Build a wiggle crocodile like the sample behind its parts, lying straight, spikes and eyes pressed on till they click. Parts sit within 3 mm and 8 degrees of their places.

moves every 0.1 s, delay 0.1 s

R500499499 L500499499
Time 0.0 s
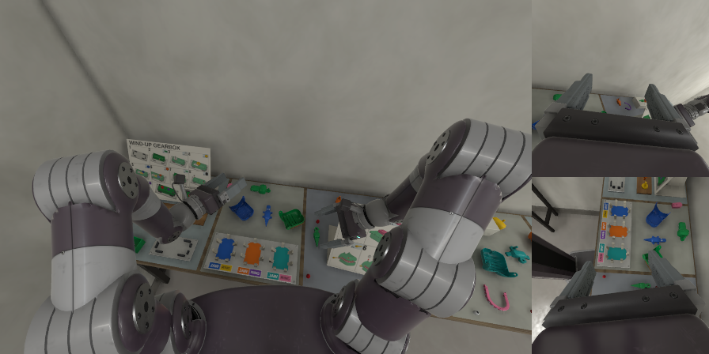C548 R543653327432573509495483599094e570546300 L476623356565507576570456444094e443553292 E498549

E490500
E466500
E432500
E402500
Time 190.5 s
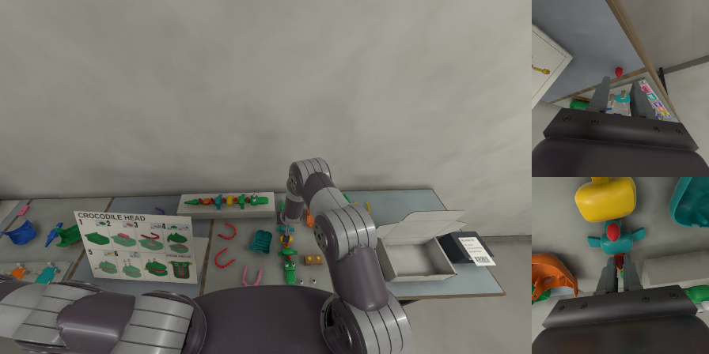C548 R523718370498592538400501494015e528596335 L315711291465588531433500426037e375603267 E498549

R501501499
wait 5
R501503499
R501505499
R501507499
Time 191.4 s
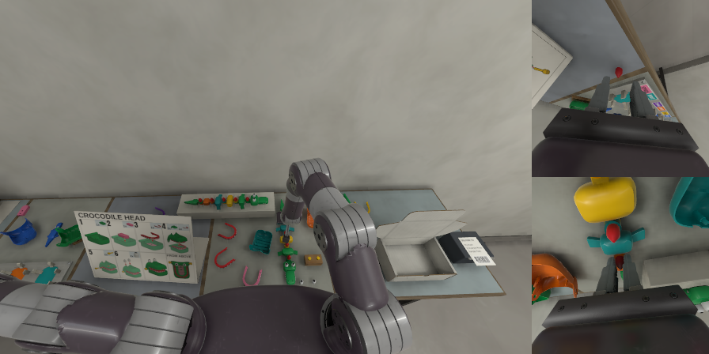C548 R523718370498592539400501494015e528597335 L315711291465588532433500426037e375603267 E498549

R501509499 L501499500
R501510500
R501512499
R501512499
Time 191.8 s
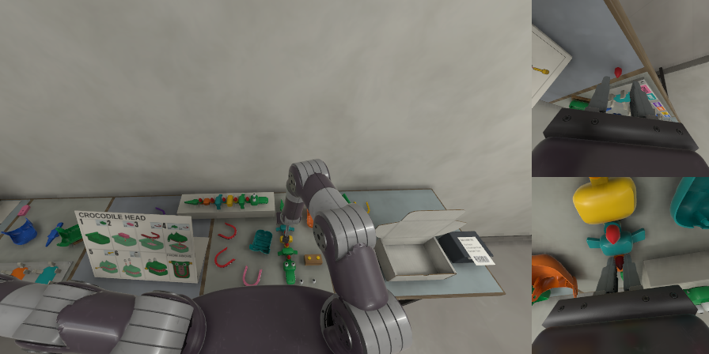C548 R523719371498592540400501494015e528597336 L315711291465588532433500426037e375603268 E498549

R501513499
hold
R501512499
R501507499
R501502499
R501501499
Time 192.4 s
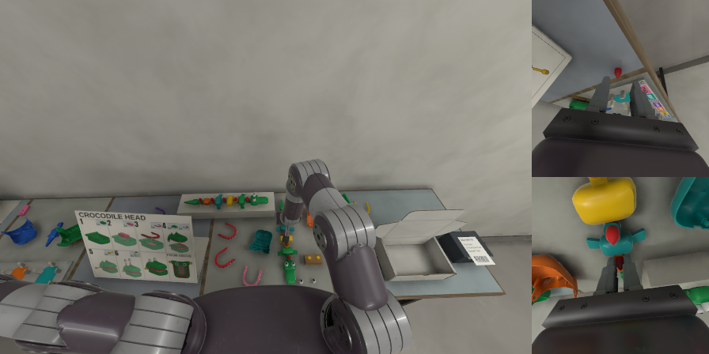C548 R523719371498592540400501494015e528597336 L314711291465588532433500426037e375603268 E498549

hold
hold
hold
hold
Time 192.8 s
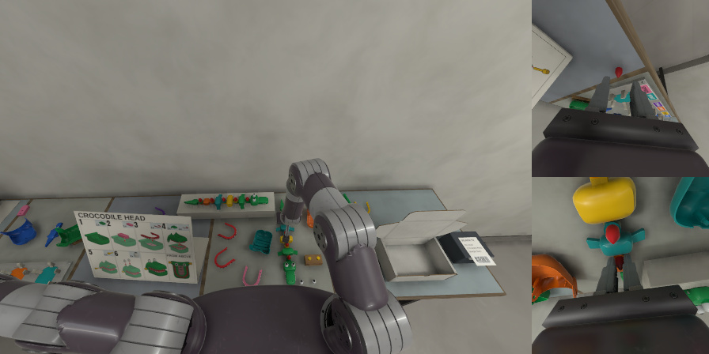C548 R523719370498592539400501494015e528597335 L314711291465588531433500426037e375603267 E498549

hold
hold
R501500499
R501498499
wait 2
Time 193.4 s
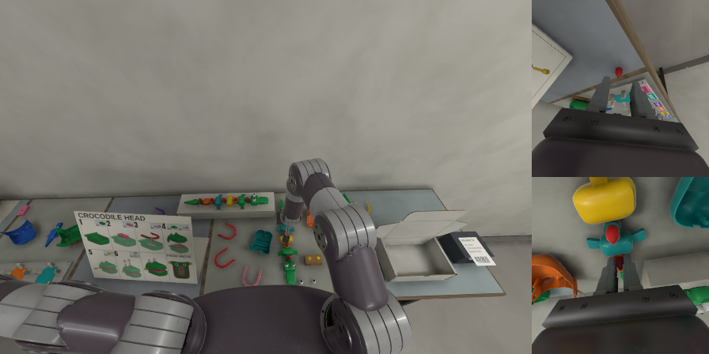C548 R523719370498592538400501494015e528597335 L314711291465588531433500426037e375603267 E498549

hold
R501499499500500500514 L501499499500500500496
hold
hold
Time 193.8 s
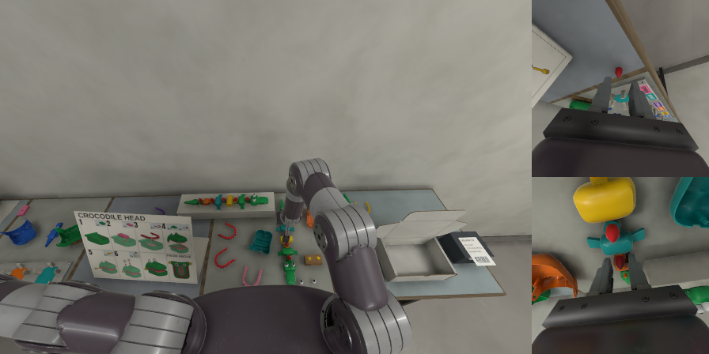C548 R523718370498592538400501494029e528596335 L314711291465588531433500426033e375603267 E498549

hold
R501497498 L501501501
R501492497 L500506503
R502485495500498500500 L498513505
R504480492499496500500 L496519506
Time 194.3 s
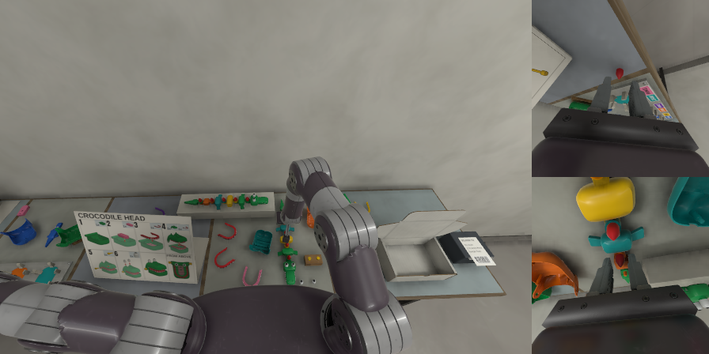C548 R523717370498592538400501494029e528595335 L314712291466588531433500426033e374604268 E498549

R506480490498492500500 L496519506
R509484489498487499500 L497515505
R511488488497484498500 L498510503
R512490488497482498500 L500506500
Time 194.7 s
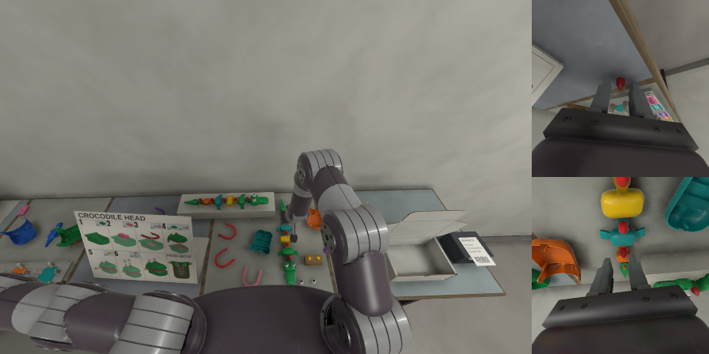C548 R525709365494593535402501479029e532587333 L312721294466589531433500426033e375614269 E498549

R512490488497482499500 L501503499
R512490487497482499500 L501502499
R512491488498481499500
R511491488498481500500
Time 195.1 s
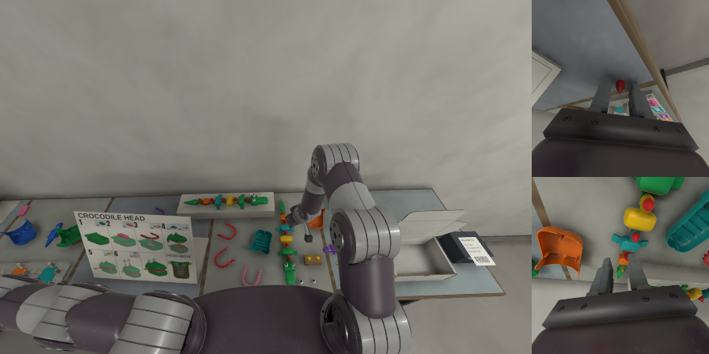C548 R530704360486595529412502453029e539581332 L311722295465588532433500426033e374617270 E498549

R510491488499481500500
R511491487499481500500
R511490487499481501500
R511490487499481501500
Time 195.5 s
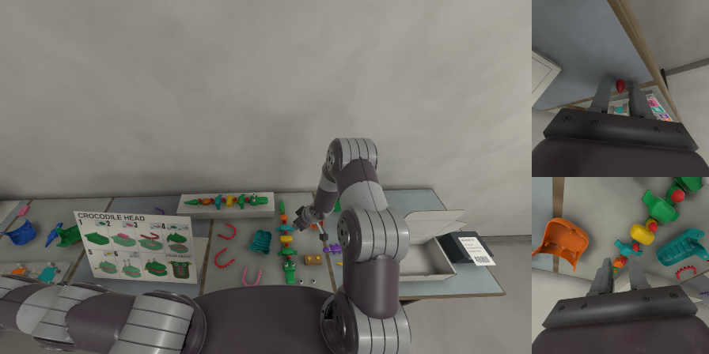C548 R534700355478595522429500430029e547577332 L311722295466588532433501426033e374617269 E498549

R511491487500481501500
R511491487501481502500
R511491488501481502500
R511490488501482502500
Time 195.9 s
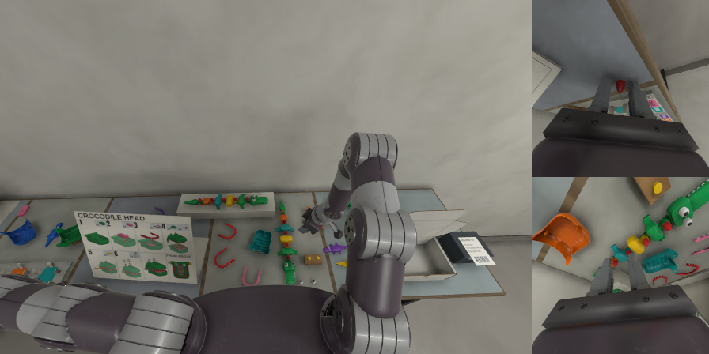C548 R539696350470594515452499412029e555573331 L311722295466588532433501426033e374617269 E498549

R511491487501482503500
R510491487501483503500
R508493490501486502500
R506495493501490501500
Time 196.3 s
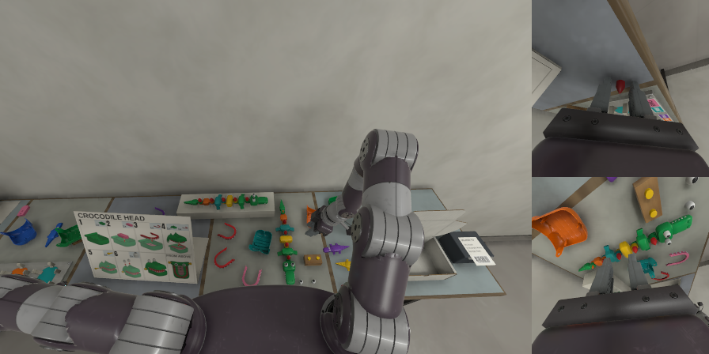C548 R543693346464593509474499404029e562570329 L311722295465588532433500426033e374617269 E498549

R503497496501494501500
R501498498
hold
R501499499500500500500
hold
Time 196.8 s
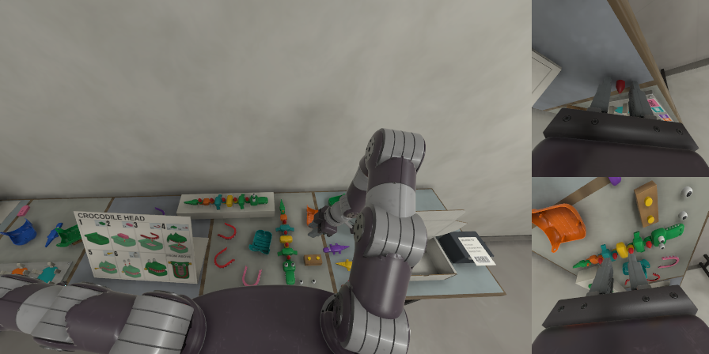C548 R544691344461592507484500401029e565569328 L311722295466588532433501426033e374617269 E498549

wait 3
R500500499
R499500500
hold
hold
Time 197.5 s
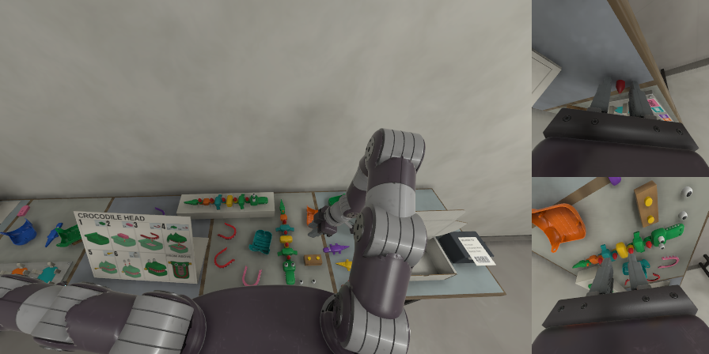C548 R544691344462592506484500401029e565569328 L311722295466588532433501426033e374617269 E498549

hold
L501502499500500500467
hold
hold
hold
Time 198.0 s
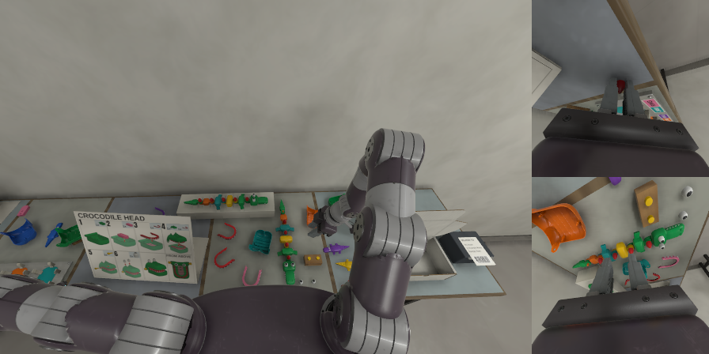C548 R544691344461592506484500401029e565569328 L311722294466588532433501426015e374617269 E498549

L502499499
L504493498
L511485498499500501500
L523477497498500501500
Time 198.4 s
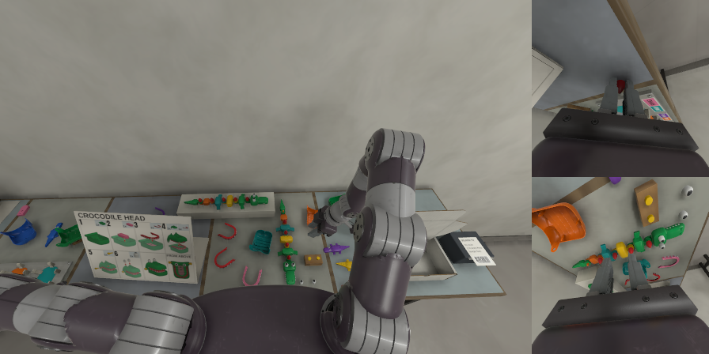C548 R545691344462592506484500401029e565569328 L313720294465588532433500426015e375615269 E498549

L534475496497500501500
L541478496496499501500
L545482497496499501500
Re500500501 L550484498496499501500e525472508
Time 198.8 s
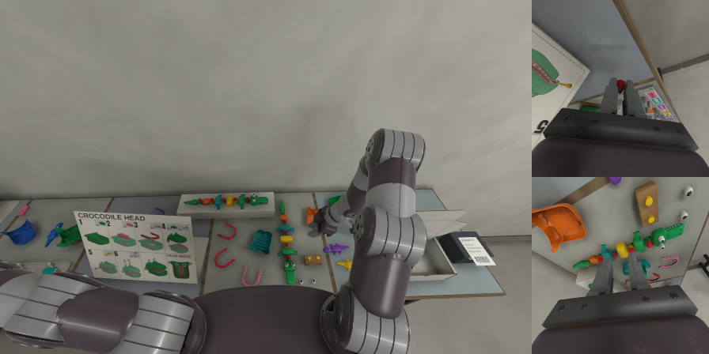C548 R544691344462592506484500401029e565569328 L326711293462589527434495425015e376598271 E498549

L554484499495500502500e529473509
Re500500501 L557486500495500501500e529476511
L557489500495501500500
L558493502495502499500
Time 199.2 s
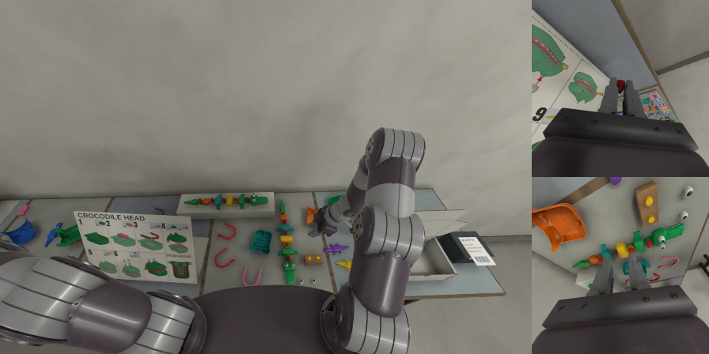C548 R544691344462592506484500401029e565569329 L345705293460589521435488425015e387587275 E498549

L558495503496502499500
L557495503496502499500
L558495504496502499500
L558496504496502500500
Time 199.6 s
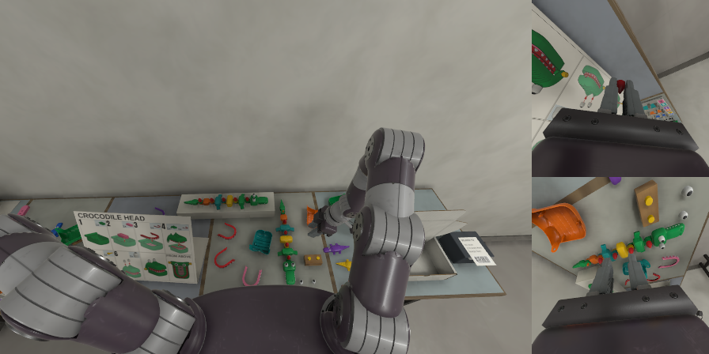C548 R544691344462592506484500401029e565569329 L373702294461591515433483428015e397581283 E498549

L558496504496502500500
L557495504496502499500
L557495503496502498500
L558495503496502499500
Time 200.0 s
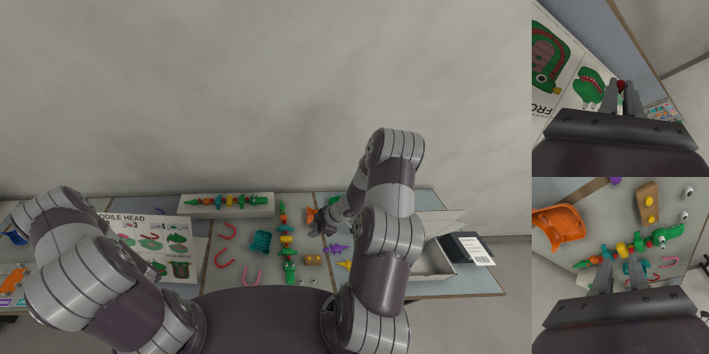C548 R544691344462592506484500401029e565569329 L397700296462592510431478431015e410579296 E498549

L558495504497502499500
L558495504496502498500
L558496503496502498500
L558496503496502498500
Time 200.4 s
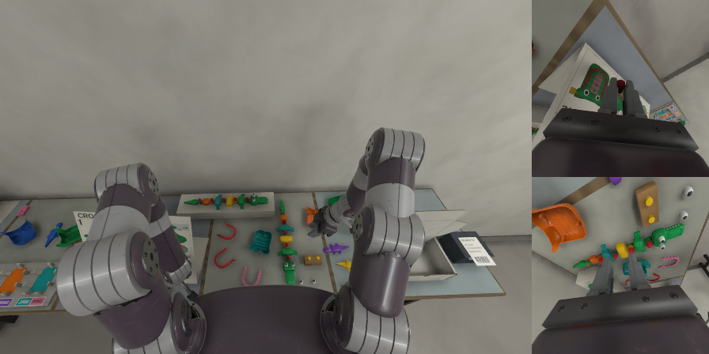C549 R544691344462592507484500401029e565569328 L422698298462592505429475434015e435578311 E498549

L557496504496503498500
R501498498 L554496511498505497500
R503496498 L550497520500507496500
R505494498 L543499532502510495500
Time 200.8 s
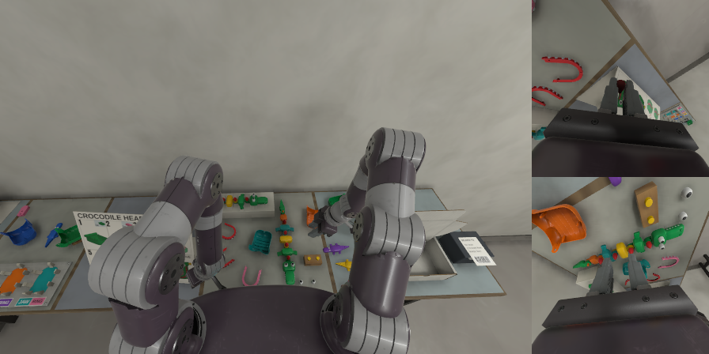C549 R544691344462592506484500401029e564569328 L442696301463593503426472439015e467575314 E498549

R507492498 L538501542505513494500
R509490498 L535501548507515494500
R511489498 L534500551508516495500
R511489497 L534499552509516496500
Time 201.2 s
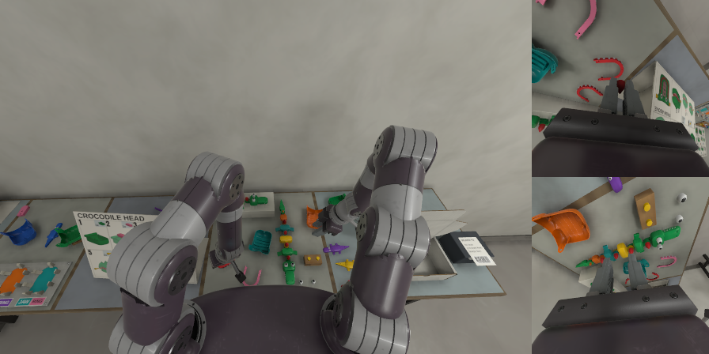C549 R548688344461592507484500401029e567566326 L458697317471595514414481452015e477573313 E498549

R511489497 L534499551509516496500
R510490498 L535500550509515497500
R508491498 L536500549508514497500
R506493498 L540501544507512497500
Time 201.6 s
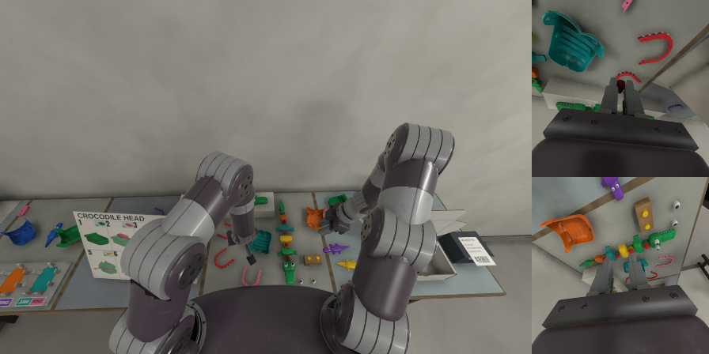C548 R553683343461592507483500401029e570563323 L475697341481593532404490473015e481574315 E498549

R503496499 L544503539506509497500
R501498499 L547504536505507497500
L548505534504506496500
L549505533503506496500
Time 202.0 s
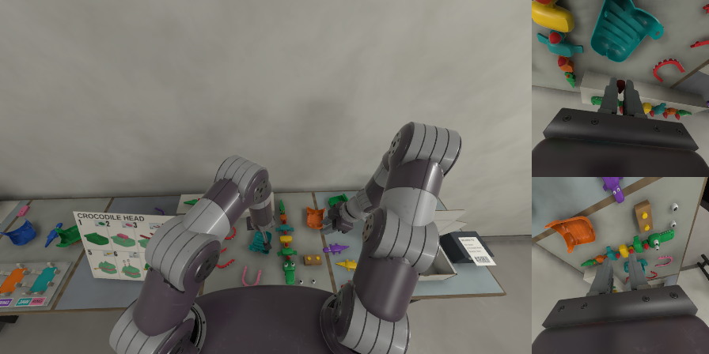C549 R554682343461592507484500401029e571561321 L491699356487591540402493484015e489579317 E498549

L548505533503506496500
L544508533504505496500
L539512533504504497500
L530516531503503498500
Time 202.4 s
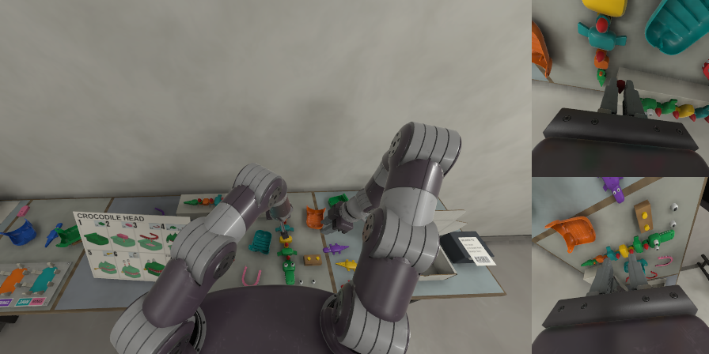C549 R554682343461592507484500401029e571561321 L512703371495589544400499491015e496588320 E498549

L520518529502502498500
L512515522502501498500
L507510515
L503504508
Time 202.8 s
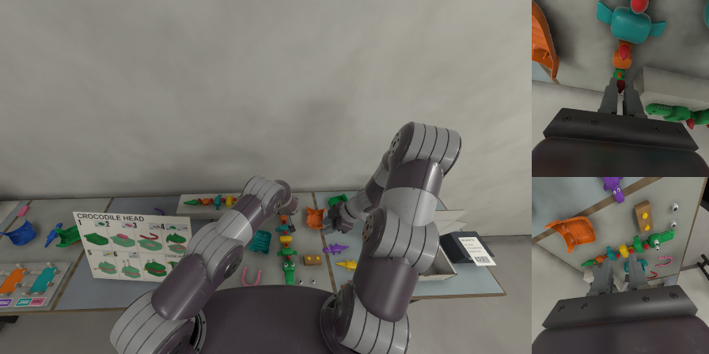C549 R554682343461592507484500401029e570561321 L520711381497589546400500493015e499601322 E498549

hold
hold
hold
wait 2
R498499498 L497499499
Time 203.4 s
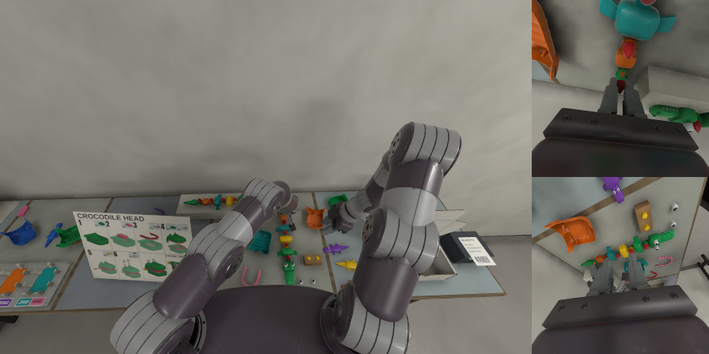C549 R554682343461592506484500401029e571561321 L521712383498588547400501494015e499604323 E498549

hold
hold
hold
R499499499 L498501499
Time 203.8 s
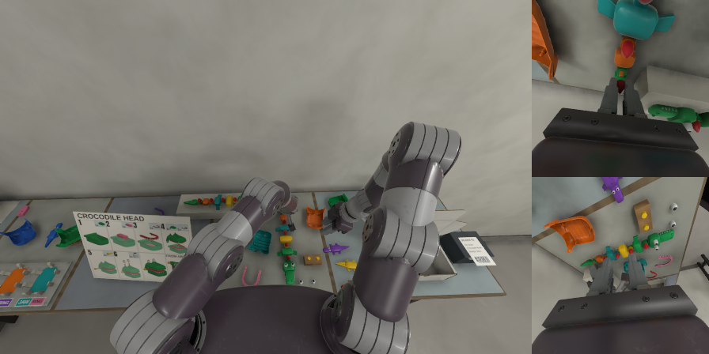C549 R554682343461592506484500401029e570561321 L520712383498588547400501494015e498603323 E498549

L498504499
L498505500
L498505500
L499505499
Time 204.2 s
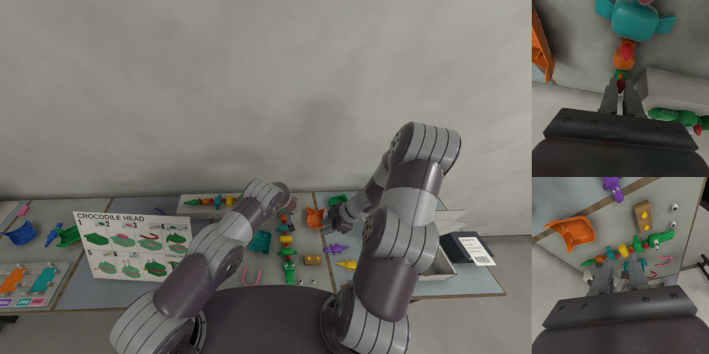C549 R554682343461592506484500401029e570561321 L520713383498588547400501494015e498605324 E498549

L499505499
L499505499
L499505499
L498507498
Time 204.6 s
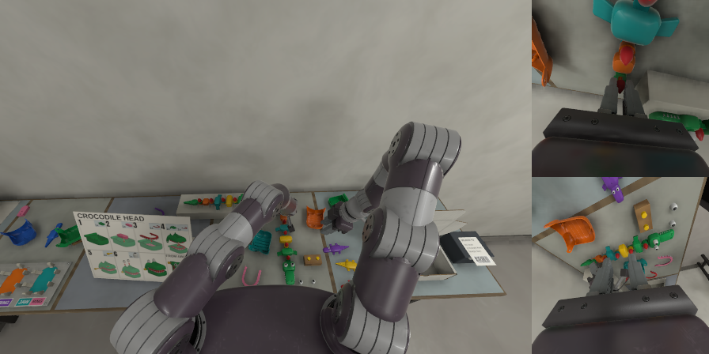C549 R554682343461592507484500401029e570561321 L520715384498588547400501493015e498607324 E498549

L498508497
L498509497
hold
hold
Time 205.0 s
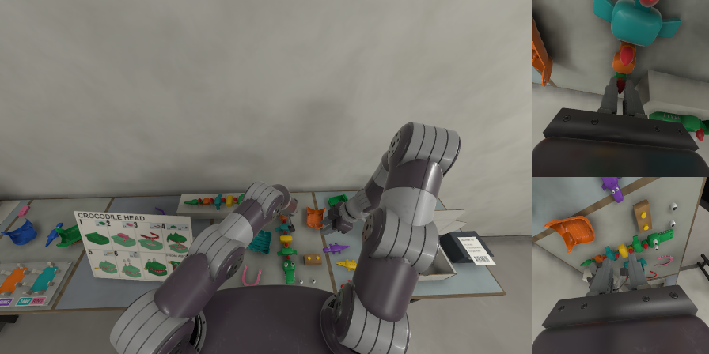C548 R554682343461592507484500401029e571561322 L521716385498588548400501493015e499608324 E498549

hold
L498500498500500500500
hold
hold
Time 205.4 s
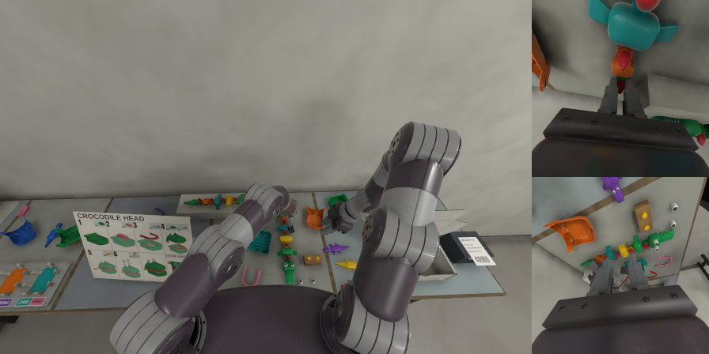C549 R554682343461592507484500401029e570561321 L520718384497588547400501494015e498609324 E498549

hold
L498503498
L498505498
L498507498
